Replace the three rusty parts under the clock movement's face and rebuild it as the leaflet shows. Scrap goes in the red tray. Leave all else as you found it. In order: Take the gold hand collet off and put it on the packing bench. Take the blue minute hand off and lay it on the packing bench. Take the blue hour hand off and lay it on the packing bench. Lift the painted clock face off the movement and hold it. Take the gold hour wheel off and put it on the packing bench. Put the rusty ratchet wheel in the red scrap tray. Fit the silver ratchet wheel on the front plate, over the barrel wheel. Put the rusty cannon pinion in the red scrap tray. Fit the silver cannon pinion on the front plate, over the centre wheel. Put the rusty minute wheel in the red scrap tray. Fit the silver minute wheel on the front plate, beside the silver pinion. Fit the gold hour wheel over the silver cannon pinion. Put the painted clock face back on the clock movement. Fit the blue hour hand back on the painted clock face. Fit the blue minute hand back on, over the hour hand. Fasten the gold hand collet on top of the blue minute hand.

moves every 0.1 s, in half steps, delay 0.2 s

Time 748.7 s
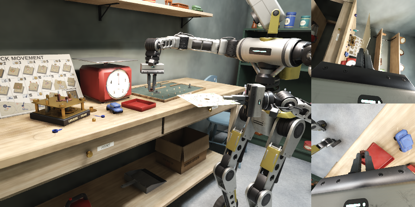C516 R494565539500600500402500480012e536505598 L561551448400500501500400500001e683574457

R471538572
R478544558
R485544535
R494540516
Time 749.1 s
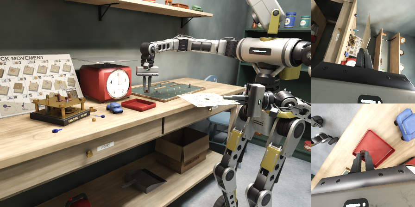C516 R488572554500600500402500480012e537509606 L561551448400500501500400500001e683574457

R499532503
R500524500
R500514500
hold
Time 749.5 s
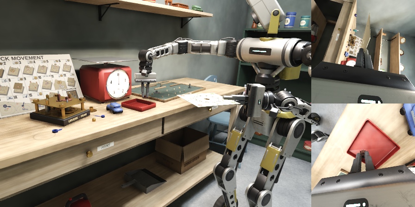C516 R487579556500600500402500480012e537512607 L561551448400500501500400500001e683574457

hold
hold
R498516505
R496532511
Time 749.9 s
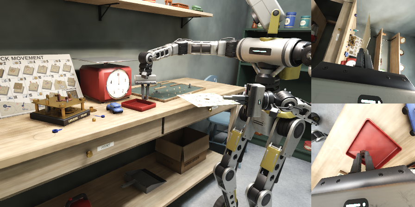C516 R487581556500600500402500480012e537512607 L561551448400500501500400500001e683574457

R497538508
R501532502
R502526499
R500520500
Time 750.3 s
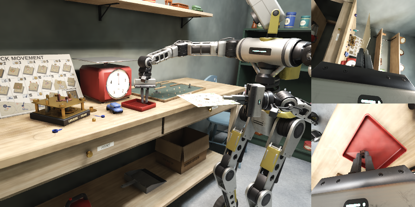C516 R487588558500600500402500480012e537515606 L561551448400500501500400500001e683574457

R498512501
hold
hold
R503500501 L500500500
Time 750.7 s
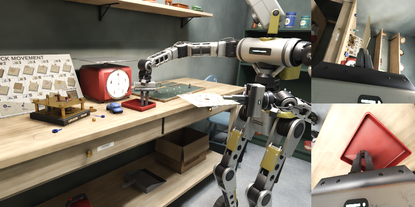C516 R486590558500600500402500480012e537517605 L561551448400500501500400500001e683574457

hold
R500500500500500500512
hold
R500500500
hold
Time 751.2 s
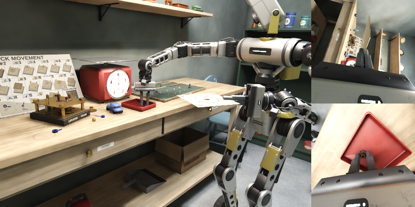C516 R487590558500600500402500480024e537517606 L561551448400500501500400500001e684574457

R501486502
R501464502
R501444508500504500500
R504434518500510500500
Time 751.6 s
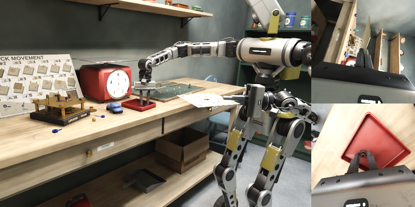C516 R487587558500600500402500480024e537515607 L561551448400500501500400500001e684574457

R509436540500522500500
R516444565500538500500e523472562
R519454588500550500500e534474577
R522462598499554498500
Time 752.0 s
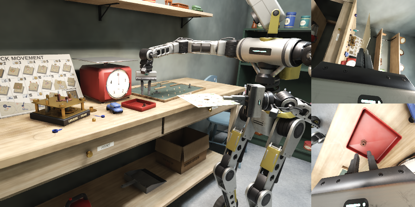C516 R489574566499600500400499497024e540509616 L561551448400500501500400500001e684574457

R524468603499558498500
R524468603500558500500
R525468605502558499500
R525468605502558499500
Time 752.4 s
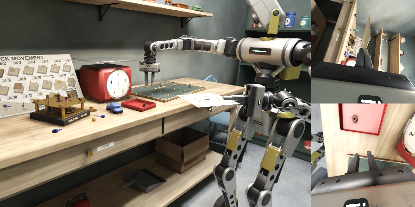C516 R493566588499600499408500538024e550507633 L561551448400500501500400500001e684574457

R522470604500560500500
R523474606499560498500
R523482606499558498500
R523494606502558499500
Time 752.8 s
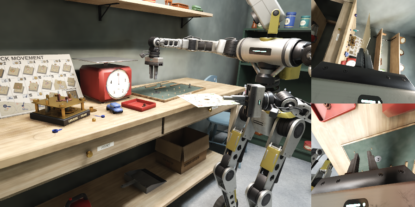C516 R499559614500600499438501578024e562509645 L561551448400500501500400500001e684574457

R525504605502560499500
R525514605500560500500
R523522606500558500500
R523528606502558499500
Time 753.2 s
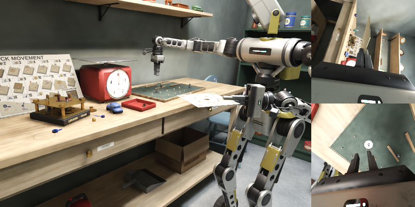C516 R504560634500600499473501596024e573512653 L561551448400500501500400500001e684574457

R525528605502560499500e537516514
R525528605500560500500
R523530606500558500500
R523530606502558499500
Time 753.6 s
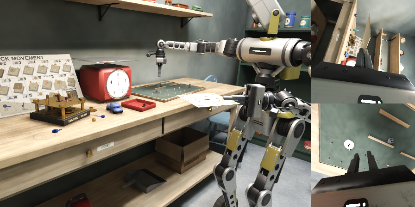C516 R510567659500600499522501597024e581515657 L561551448400500501500400500001e684574457

R522534598502554499500
R520544585501548502500
R514550562501536502500
R507554536502520499500
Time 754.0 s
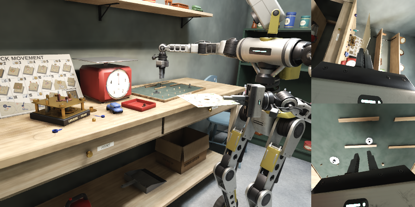C516 R514574677500600499555500584024e583515657 L561551448400500501500400500001e684574457

R503542516502508499500
R500520504
R501504502
hold
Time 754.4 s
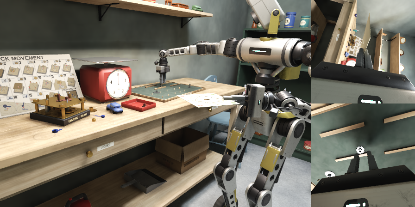C516 R515582682500600500563500578024e581515657 L561551448400500501500400500001e684574457

hold
hold
R489512496
R482524493
R486528493
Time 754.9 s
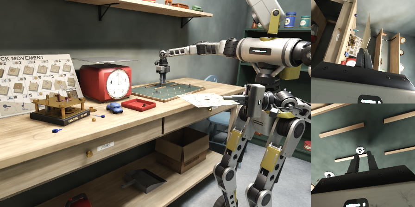C516 R514583682500600500562500578024e580515656 L561551448400500501500400500001e684574457

R495526498
R501514502
R501504502
R500500500
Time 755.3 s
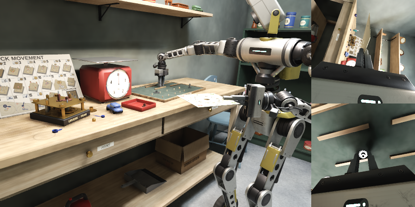C516 R512588681500600500562500578024e576514654 L561551448400500501500400500001e684574457

hold
R500500500500500500476
hold
hold
hold
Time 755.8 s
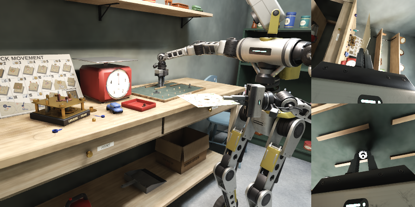C516 R512588681500600500562500578013e576514655 L561551448400500501500400500001e684574457

R500496500
R500476500e512506503
R500452496e521506508
R502438484e522504510
R500434470e521504508
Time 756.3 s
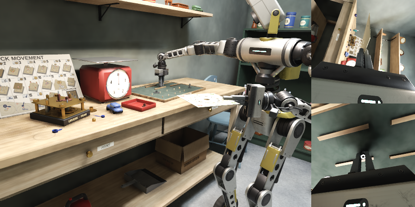C516 R512585681500600500562500578013e579515656 L561551448400500501500400500001e683575457

R500440445
R500448421
R501456403
R499462395
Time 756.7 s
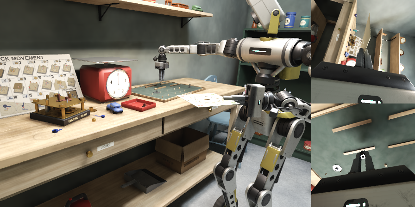C516 R512571672500600500562500578013e583516657 L561551448400500501500400500001e683574457

R498464393
R498464392
R499464391
R499466391
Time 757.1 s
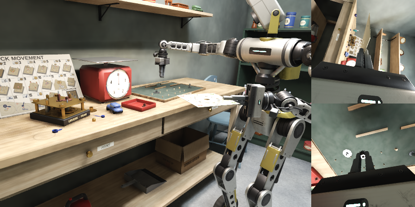C516 R512563650500600501562499578013e583515657 L561551448400500501500400500001e683574457

R498466393
R499466400
R500470417
R500478436
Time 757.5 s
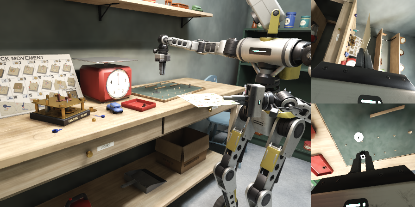C516 R512555627500600501562499578013e576512654 L561551448400500501500400500001e683574457

R500490465
R500498489
hold
hold
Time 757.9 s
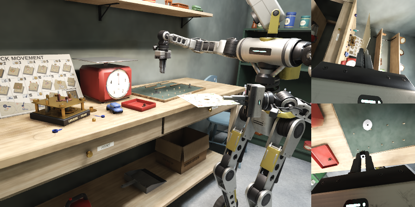C516 R512551616500600500562500578013e572511652 L561551448400500501500400500001e683574457

hold
hold
R501500502
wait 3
B502500501
B508500503
B516500505
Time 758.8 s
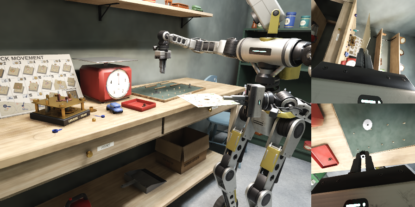C516 R511551616500600500562500578013e572511652 L561551448400500500500400500001e683574457

B525500508
B534500511
B542501514
B549501516
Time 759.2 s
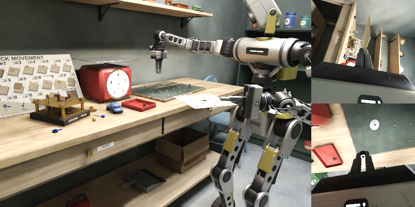C516 R499551606500600500560500580013e561511645 L553551440400500498500400500001e677574453

B554501518
B559501519
B564501521
R499500498 B567501522
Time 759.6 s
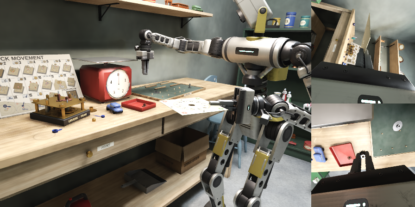C516 R475551585500600500556500583013e536511629 L539551422400500492500400500001e662574442

L499498498 B569501523
R500500500 B570502523
B570502523
B569502522
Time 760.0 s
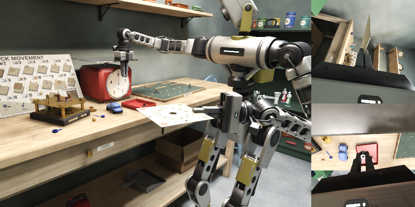C516 R451551560500600500550500586013e505511605 L524551401401500486500400500001e644574428

B567501522
B564501521
B559501519
B554501517
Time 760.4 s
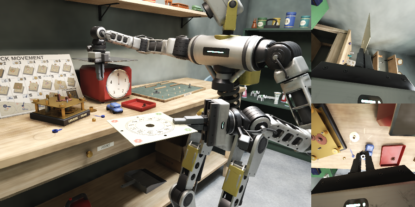C516 R423552528500600500544500590013e477511580 L507551375402500479500400500001e627574412

B548501516
B541500514
L500498502 B533500511
B525500508
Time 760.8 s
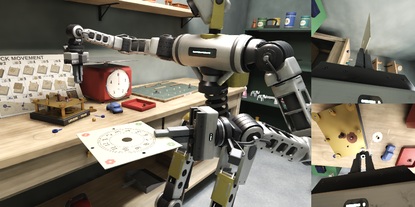C516 R408552510500600500540499592013e457511560 L499551360403500475500400500001e615574400

B517500505
B508500503
hold
R503498504
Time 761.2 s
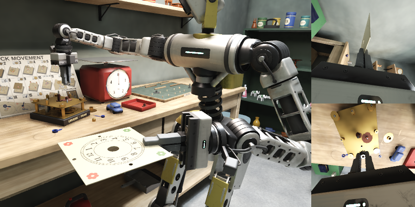C516 R402552501500600500539499592013e450511553 L495551353404500473500400500001e611574396

hold
hold
R499512496
R501522492
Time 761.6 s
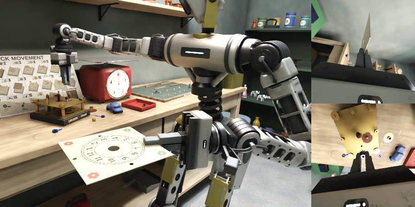C516 R402551502500600500539500592013e451511553 L496551354404500473500400500001e611574396

R501524494
R500516498
R500508500
hold
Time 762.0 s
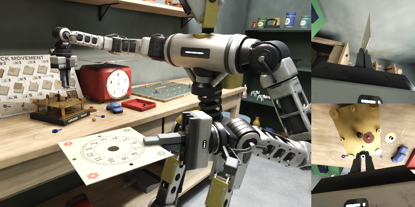C516 R402556501500600500539500592013e450511553 L496551354404500473500400500001e611574396

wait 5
R500500502
hold
hold
hold
R500520500
R500540498
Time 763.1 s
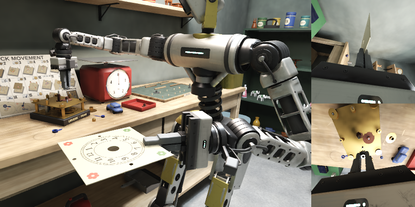C516 R402556501500600500539500592013e450511553 L496551354404500473500400500001e611574396

R500548498
R500546500
R502538502
R502530502
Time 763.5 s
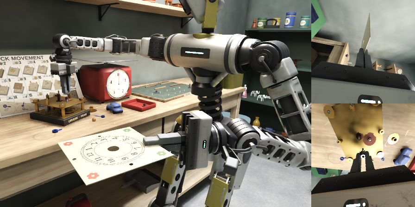C516 R402564500500600500539499592013e451512553 L496551354404500473500400500001e611574396

R500524500
R500524502
R502514502
hold
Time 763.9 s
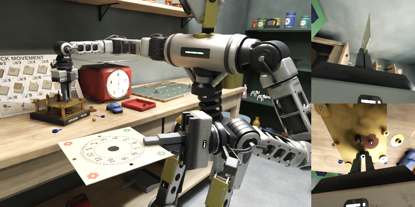C516 R402571500500600500539500592013e451512554 L496551354404500473500400500001e611574396

hold
R500500500500500500500
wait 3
R500500500500500500511
hold
hold
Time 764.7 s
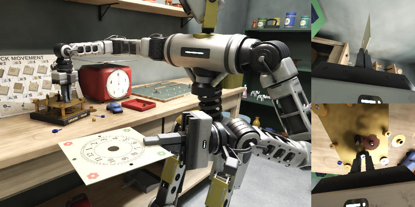C516 R402572500500600500539500592014e451512554 L496551354404500473500400500001e611574396

hold
R500498500
R500482502
R502458502
R502446502
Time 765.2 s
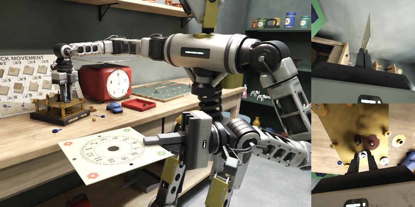C516 R402570501500600500539500592024e451512554 L496551354404500473500400500001e611574396

R496442503
R475444510
R450450519
R447478522
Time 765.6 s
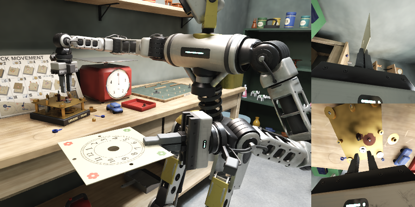C516 R400558502500600500539500592024e450511553 L496551354404500473500400500001e611574396

R460508518
R479516511
hold
hold
